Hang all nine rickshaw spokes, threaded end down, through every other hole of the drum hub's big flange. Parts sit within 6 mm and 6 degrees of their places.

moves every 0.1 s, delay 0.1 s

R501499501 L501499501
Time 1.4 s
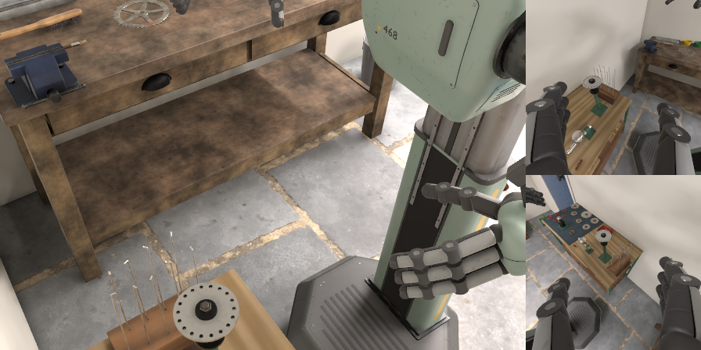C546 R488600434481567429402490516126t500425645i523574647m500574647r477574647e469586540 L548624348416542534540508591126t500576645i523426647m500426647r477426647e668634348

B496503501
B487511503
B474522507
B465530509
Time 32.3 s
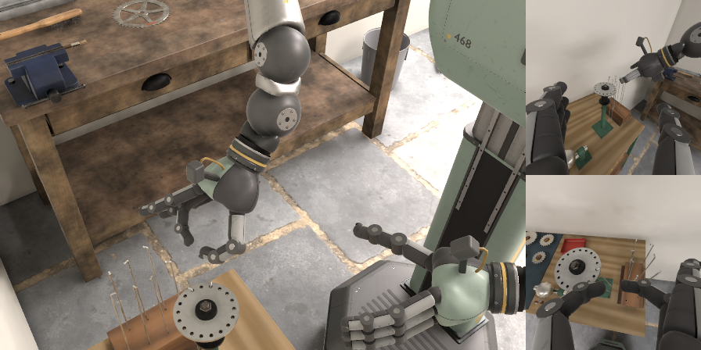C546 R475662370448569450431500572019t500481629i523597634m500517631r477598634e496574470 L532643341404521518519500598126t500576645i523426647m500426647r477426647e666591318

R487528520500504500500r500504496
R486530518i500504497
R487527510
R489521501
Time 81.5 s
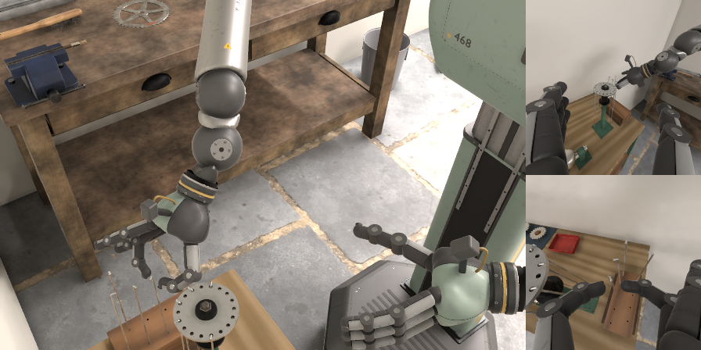C546 R458679366457568441419500559019t500481629i523603629m500518631r477599633e490590475 L531643341404521518519500598126t500576645i523426647m500426647r477426647e666591318

R500500502500501500500t500505500m500494499
hold
Rt500504500m500495500
Rt500503500m500495500
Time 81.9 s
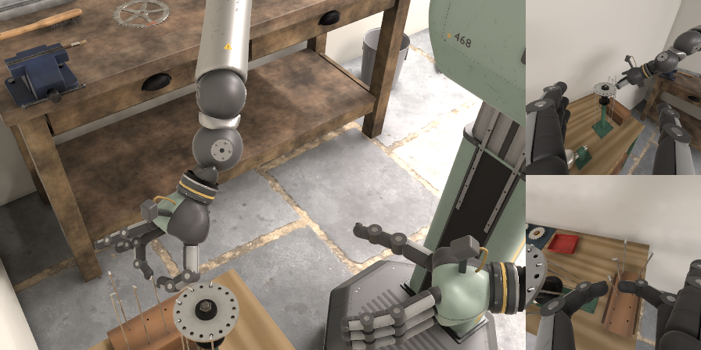C546 R458679366456568441420500560010t500484629i523603629m500513630r477599633e490590475 L531643341404521518519500598126t500576645i523426647m500426647r477426647e666591318

Rt500503500m500495500
Rt500503500m500495500
Rt500504500m500495500
Rt500504500m500496500
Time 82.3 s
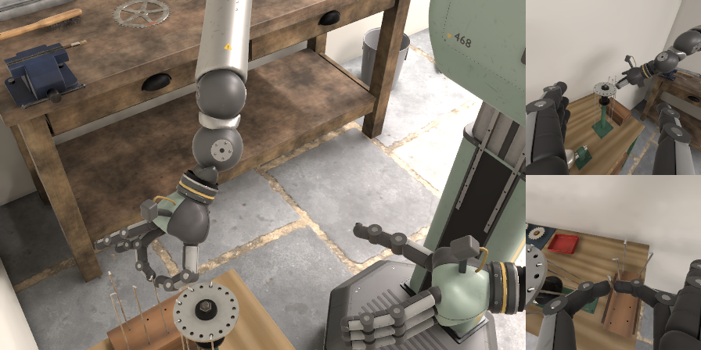C546 R458679366456568441420500560002t500487629i523603629m500507631r477599633e490590475 L531643341404521518519500598126t500576645i523426647m500426647r477426647e666591318

Rt500504500
Rt500505500
R501498502t500500499
R501495502t500502498i500498501m500495497r500503497
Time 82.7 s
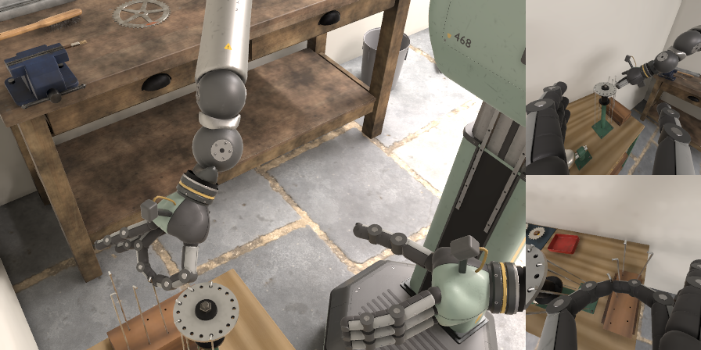C546 R458679366456568441420500560000t500491630i523603629m500506631r477599633e490590475 L531643341404521518519500598126t500576645i523426647m500426647r477426647e666591318

R500489502t500504496i500495504m500490494r500499500
R500477502t500506496i500494505m500489493r500496503
R501464502i500494505r500495504
R501455502i500494505r500496503
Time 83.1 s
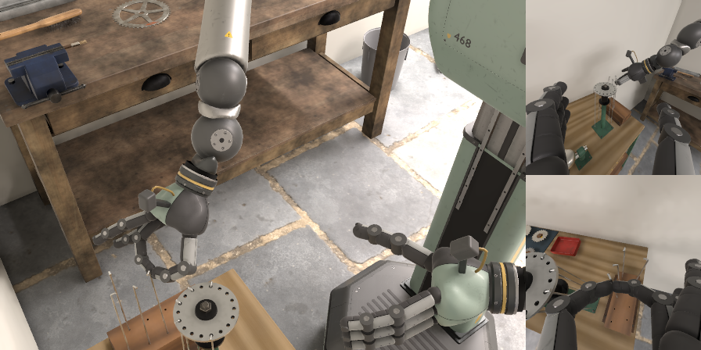C546 R458672366456568441420500560000t500490629i523598633m500505631r477593637e491587476 L531644341404521518519500598126t500576645i523426647m500426647r477426647e666591318

R500451501i500494505r500498502
R501450501i500493505r500498501
R501450501
R500450502r500499501e509474505
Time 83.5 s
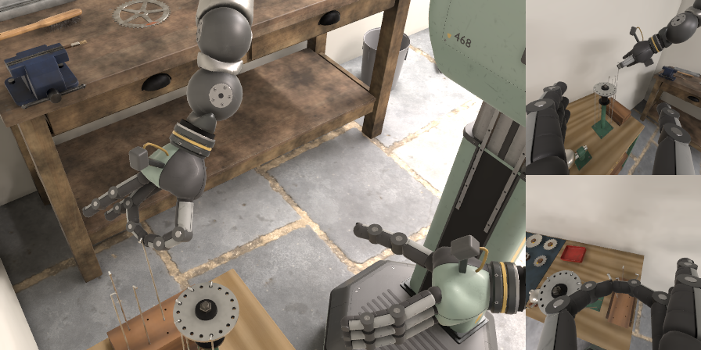C546 R459651366456568441420500560000t500490629i523591639m500505631r477589640e492577480 L531643342404521518519500598126t500576645i523426647m500426647r477426647e666591318

R500450502499500501500i500495503r500496502
R502449500
R504451497i500495503r500497501
R508451489r500496502
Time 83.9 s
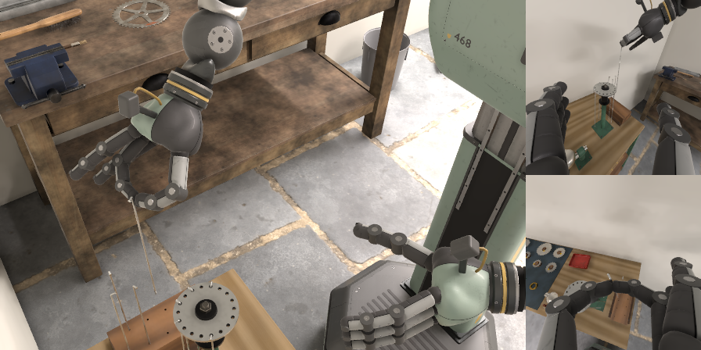C546 R459630366456567440420500560000t500490629i523586642m500505631r477585642e496566483 L531643342404521518519500598126t500576645i523426647m500426647r477426647e666591318

R514453481499499500500r500495502
R520460472
R524469467r500496502
R526480464i500499500r500497502
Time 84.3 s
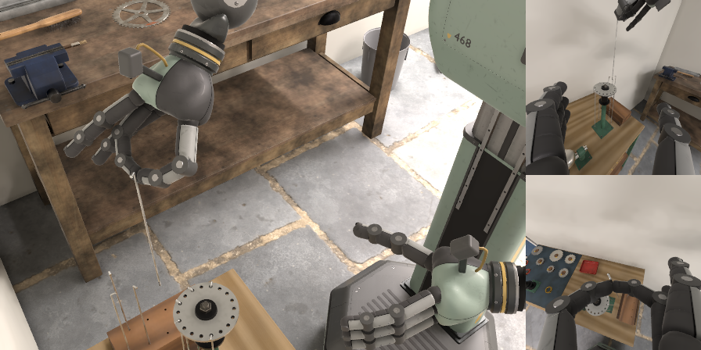C546 R465611356456566439419501559000t500490629i523584643m500505631r477580644e502558476 L531643342404521518519500598126t500576645i523426647m500426647r477426647e666591318

R524491466499501501500
R520498473
R514500482i500497501r500499500
R507500492
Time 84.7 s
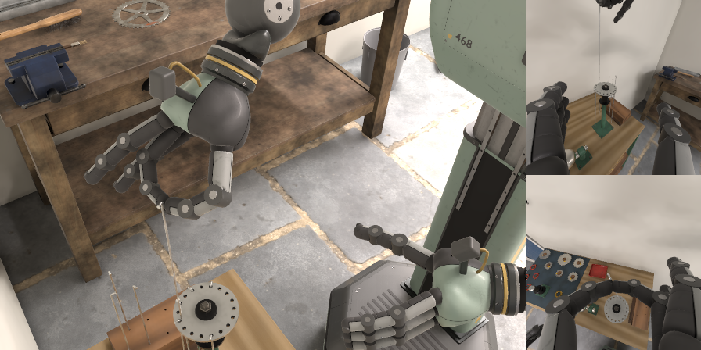C546 R475608341455566440420500560000t500490629i523582643m500505631r477578645e510556462 L531644341404521518518500598126t500576645i523426647m500426647r477426647e666591318

R503501499i500496502
R501502501
R501503501
R501503501
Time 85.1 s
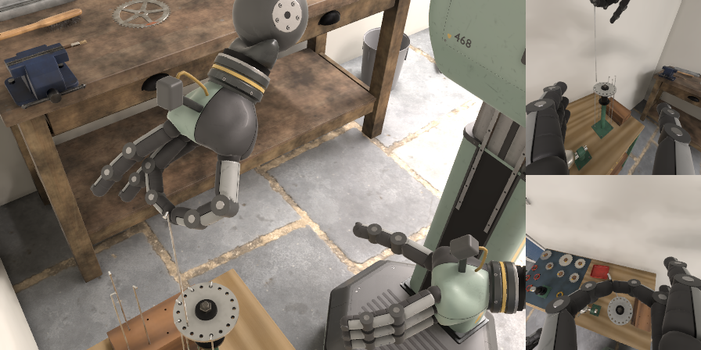C546 R476609340455566439420500560000t500490629i523578645m500505631r477578645e511556459 L531643342404521518519500598126t500576645i523426647m500426647r477426647e666591318

R501502502
hold
hold
hold
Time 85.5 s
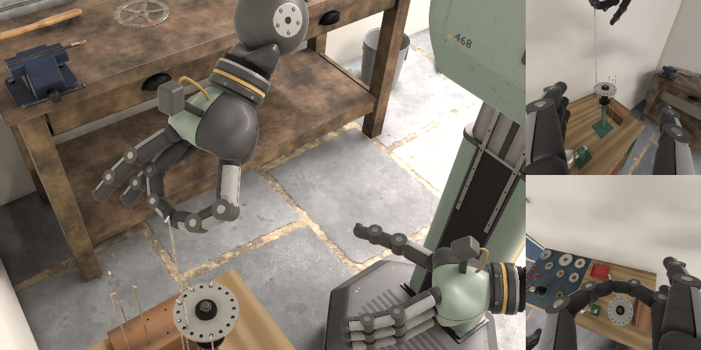C546 R476610339455566439420500560000t500490629i523578645m500505631r477578645e511557459 L531643341404521518519500598126t500576645i523426647m500426647r477426647e666591318

hold
R501499502
R502500501
R503503501
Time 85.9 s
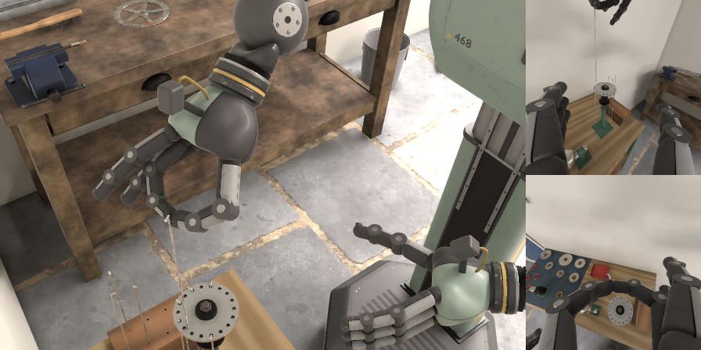C546 R476610340455566439420500560000t500490629i523578645m500505631r477578645e511557459 L531643341404521518519500598126t500576645i523426647m500426647r477426647e666591318

R503506502
R502508503
R500508503
R500506502
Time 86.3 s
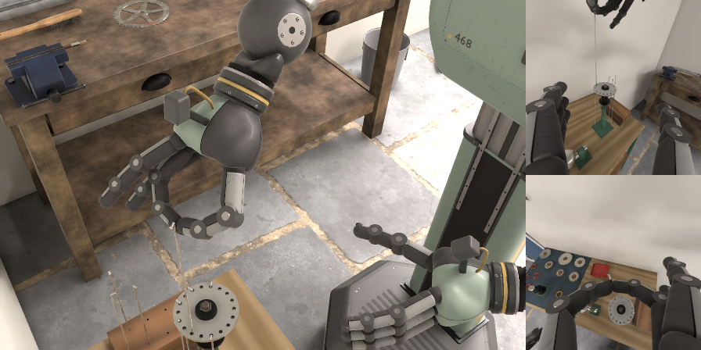C546 R477613339455566439420500560000t500490629i523578645m500505631r477578645e510558459 L531643341404521518519500598126t500576645i523426647m500426647r477426647e666591318

R500504502
hold
hold
hold
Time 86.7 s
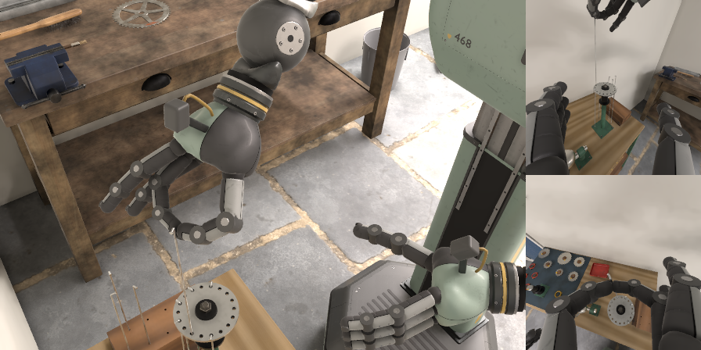C546 R477615339455566439420500560000t500490629i523578645m500505631r477578645e510558458 L531643341404521518519500598126t500576645i523426647m500426647r477426647e666591318

R501503502
R500509502
R500523502e496509497
R500536502e493515496
R500547502e490522494
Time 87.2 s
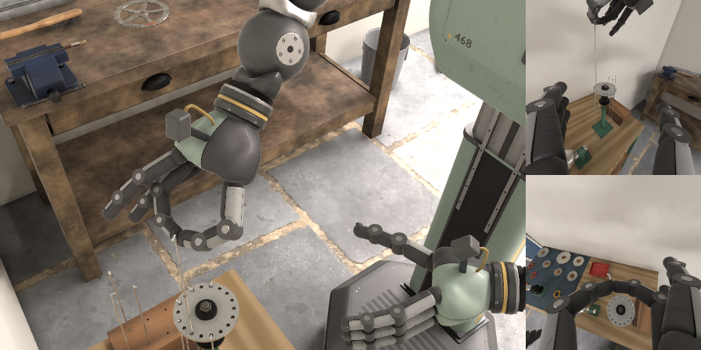C546 R477620340455566439420500560000t500490629i523578645m500505631r477578645e509560458 L531643342404521518519500598126t500576645i523426647m500426647r477426647e666591318

R499552502e490526492
R499554502
R500553502
R500549503
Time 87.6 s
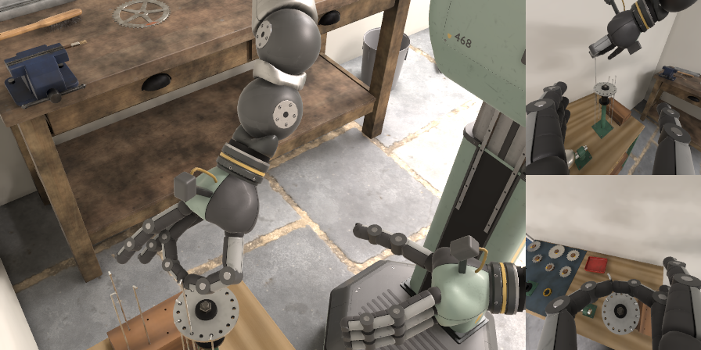C546 R477642340455566439420500560000t500490629i523578645m500505631r477578645e505570456 L531644341404521518519500598126t500576645i523426647m500426647r477426647e666591318

R500541503
R500527502
R500514502
R501504502
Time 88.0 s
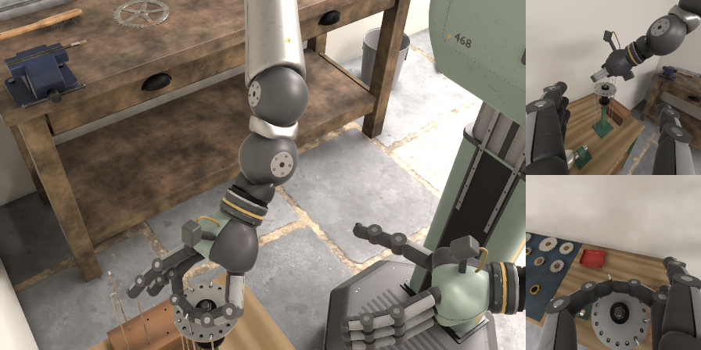C546 R476660340455566439420500559000t500490629i523578645m500505631r477578645e502580453 L531643341404521518519500598126t500576645i523426647m500426647r477426647e666591318

hold
hold
hold
R500503501t500503498m500494497
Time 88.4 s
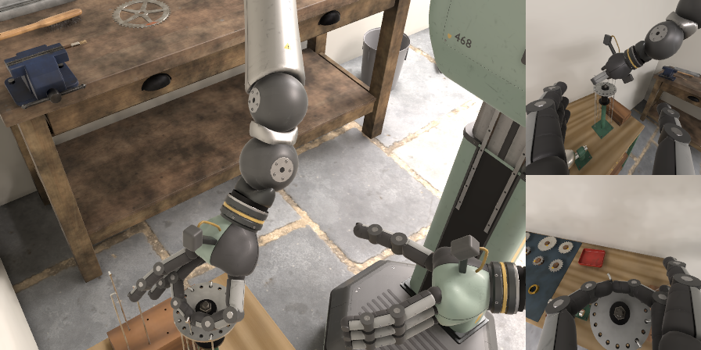C546 R477661340455566439420500559000t500490629i523578645m500505631r477578645e502581453 L531643342404521518519500598126t500576645i523426647m500426647r477426647e666591318

R500508501t500500501m500499500
R500511502t500499500m500501500
R500510502t500498500i500505498m500503500r500505498
R501507502t500495499i500514492m500507499r500513493
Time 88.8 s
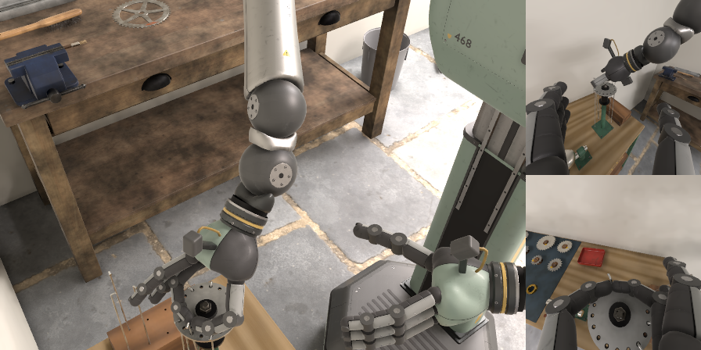C546 R476665340455566439420500559000t500490630i523578645m500505631r477578645e502583452 L531643341404521518519500598126t500576645i523426647m500426647r477426647e666591318

R501503502t500492500i500514492m500509499r500516491
R501499502t500491500i500513492m500510500r500515491
R501496503t500494500i500513491r500513491
R501489506500499500500t500497500i500510492r500509493
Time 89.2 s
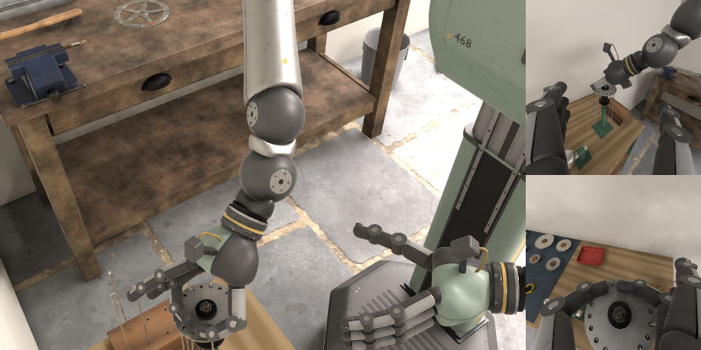C546 R477667340455566439420500559012t500484629i523592638m500513630r477593637e502584452 L531643341404521518519500598126t500576645i523426647m500426647r477426647e666591318

R498484509500498500500r500506495
R489484517500494500500i500504496
R478488526500490500500r500502498
R467494534500487500500i500503498
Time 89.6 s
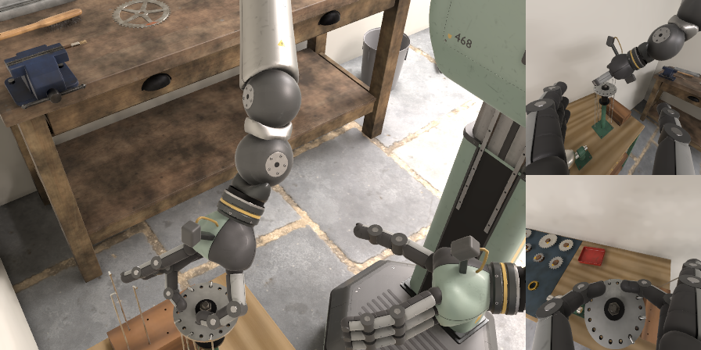C546 R475661343458566438417500556019t500481629i523599633m500517631r477601630e500580458 L532643341404521518519500598126t500576645i523426647m500426647r477426647e666591318

R461499537500485500500
R462505536500487500500i500504496r500502498
R467510533500491500500
R471517530500495500500i500502498
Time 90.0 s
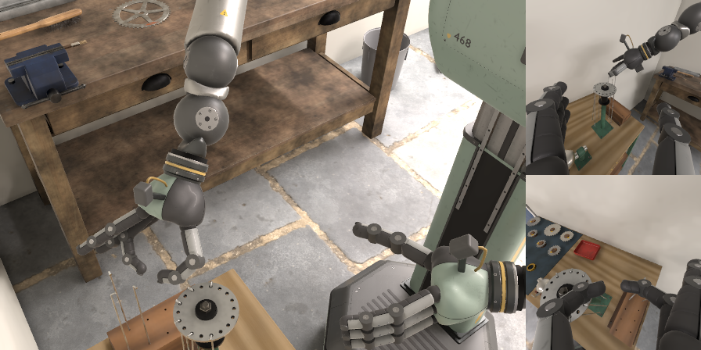C546 R460661358471566431408500539019t500481629i523601631m500517631r477600631e492580476 L531643342404521518519500598126t500576645i523426647m500426647r477426647e666591318

R474520528
R476523526e495514510
R478522521
R483522510
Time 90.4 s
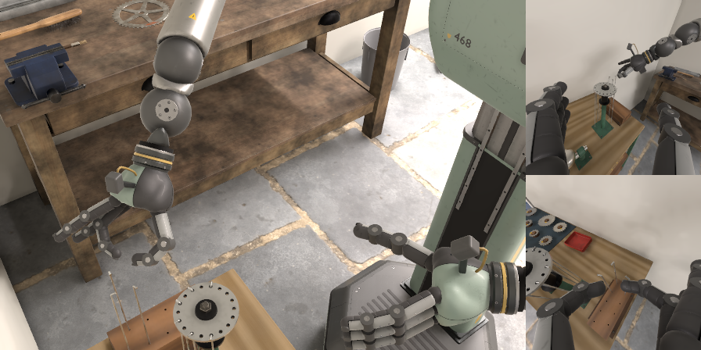C546 R448670370474566430406500534019t500481629i523603629m500517631r477600631e489586485 L531643341404521518519500598126t500576645i523426647m500426647r477426647e666591318

R489519499
R494512492
R496506491
R499502494
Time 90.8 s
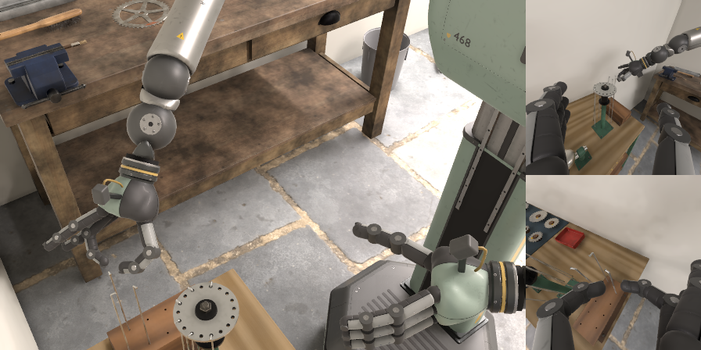C546 R442678370474566430406500534019t500481629i523603629m500517631r477601631e489592482 L531643342404521518519500598126t500576645i523426647m500426647r477426647e666591318

R500500498
hold
hold
hold
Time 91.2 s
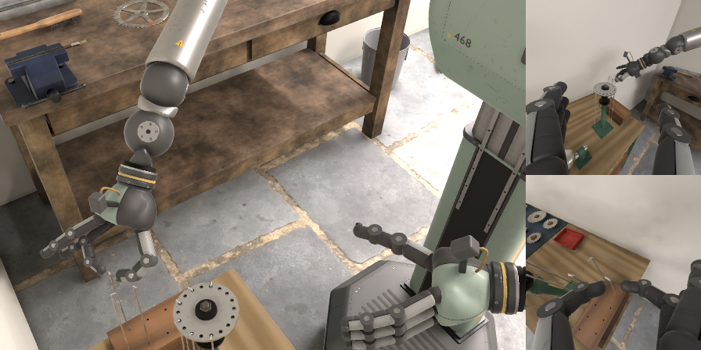C546 R441679368474566430406500535019t500481629i523603629m500517631r477601631e489593480 L531643342404521518519500598126t500576645i523426647m500426647r477426647e666591318

hold
hold
hold
hold
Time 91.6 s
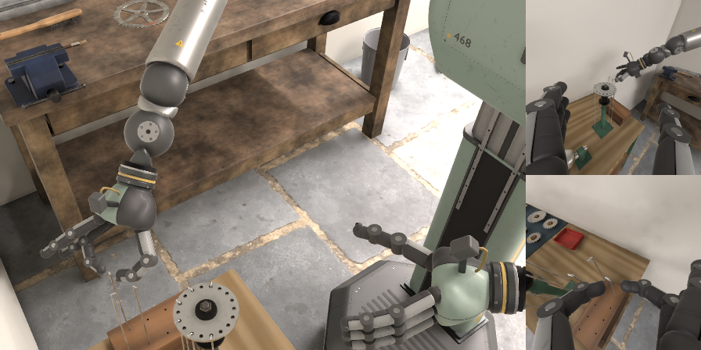C546 R441679368474566430406500535019t500481629i523603629m500517631r477601631e489593480 L531643342404521518519500598126t500576645i523426647m500426647r477426647e666591318

R500499501
hold
hold
hold
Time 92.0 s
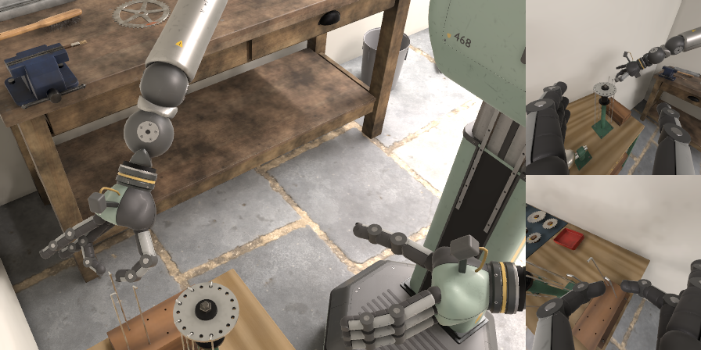C546 R441679368474566430406500535019t500481629i523603629m500517631r477601631e489593480 L531643342404521518519500598126t500576645i523426647m500426647r477426647e666591318

hold
hold
hold
hold
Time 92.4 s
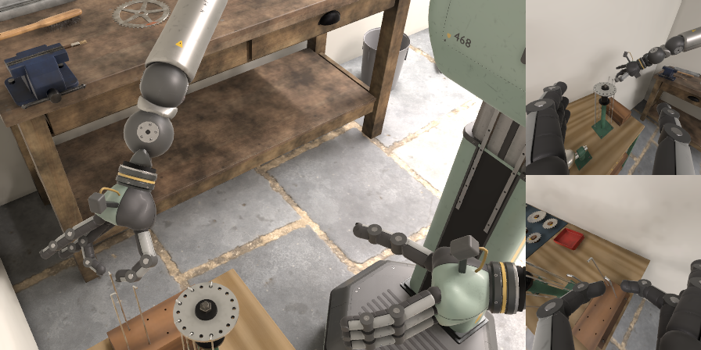C546 R441679368474566430406500535019t500481629i523603629m500517631r477601631e489593480 L531643342404521518519500598126t500576645i523426647m500426647r477426647e666591318

hold
hold
hold
hold
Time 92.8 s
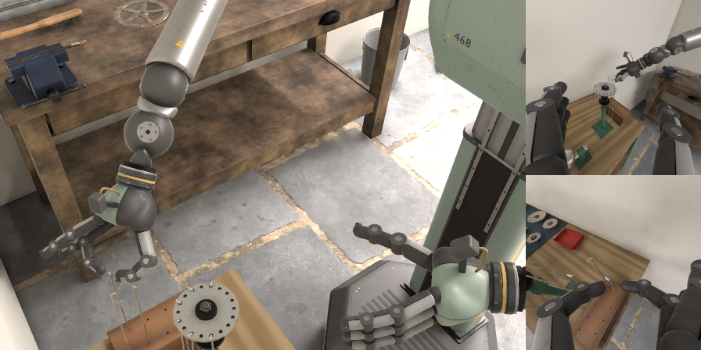C546 R441679368474566430406500535019t500481629i523603629m500517631r477601631e489593480 L531643342404521518519500598126t500576645i523426647m500426647r477426647e666591318

hold
hold
hold
Rt500502500m500498500r500502498
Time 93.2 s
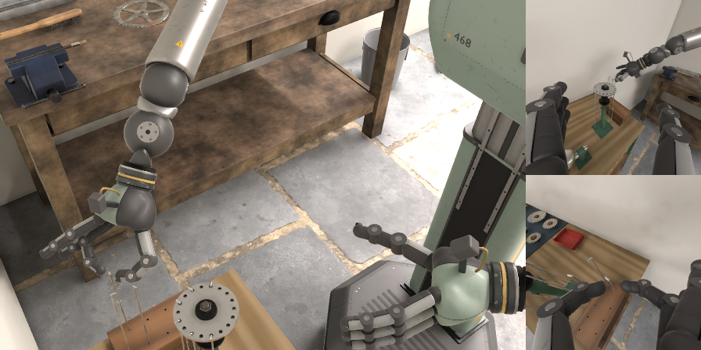C546 R441679368474566430406500535019t500481629i523603629m500517631r477601631e489593480 L531643342404521518519500598126t500576645i523426647m500426647r477426647e666591318

Rt500505500m500495500
R501499501t500505500m500495500
Rt500505500m500495500
Rt500504500m500495500
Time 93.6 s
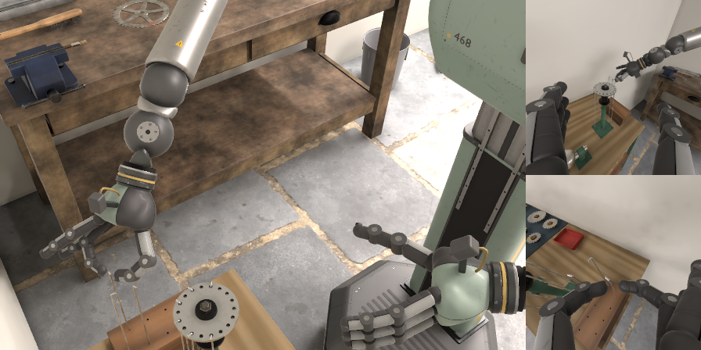C546 R441679368474566430406500535012t500484629i523603629m500514631r477600632e489593480 L531643342404521518519500598126t500576645i523426647m500426647r477426647e666591318

Rt500503500m500495500
Rt500504500m500495500
Rt500504500m500495500
Rt500504500m500495500
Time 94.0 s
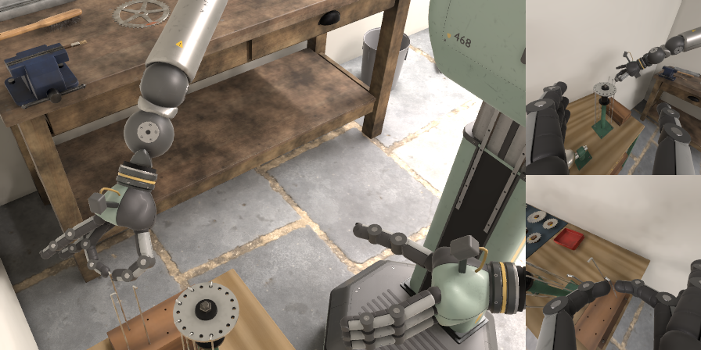C546 R441679368474566430406500535003t500487629i523603629m500509631r477600632e489593480 L531643342404521518519500598126t500576645i523426647m500426647r477426647e666591318

Rt500505499
Rt500502499m500499499
Rt500502498i500498502m500496497r500502499
R501497502t500503497i500495504m500494496r500499500
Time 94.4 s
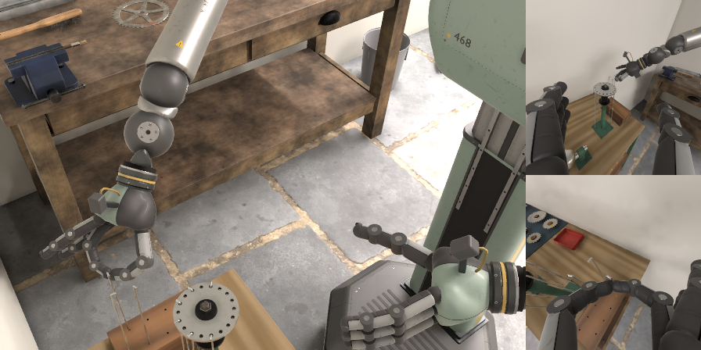C546 R441679368474566430406500535000t500491630i523603629m500505632r477600632e489593480 L531643342404521518519500598126t500576645i523426647m500426647r477426647e666591318

R501493502t500505496i500494505m500490494r500497502
R501482501t500506496i500494505m500489493r500494505
R501472501i500494505r500494505
R501464501i500494505r500494505
